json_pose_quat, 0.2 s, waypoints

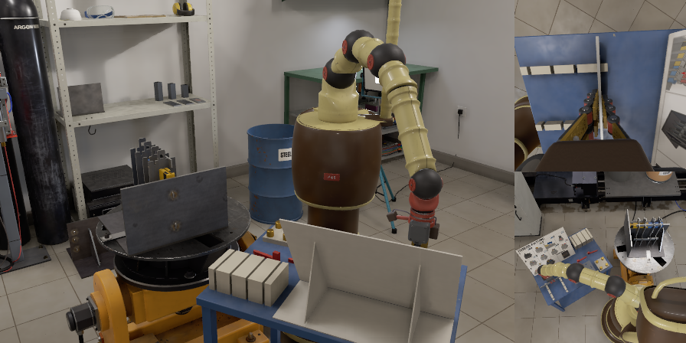R 698 288 689, 0 0 -100, 97 -23 0, 5. Base. Camera 1953 131 1439, -91 -22 -34, -23 97 -1
{"arm": {"position": [0.698, 0.288, 0.689], "rotation": [0.000, -0.785, -0.620, 0.000], "gripper": 0.005}, "base": [0.000, 0.000, 0.000]}

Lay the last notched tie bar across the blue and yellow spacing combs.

{"arm": {"position": [0.698, 0.288, 0.699], "gripper": 0.000}}
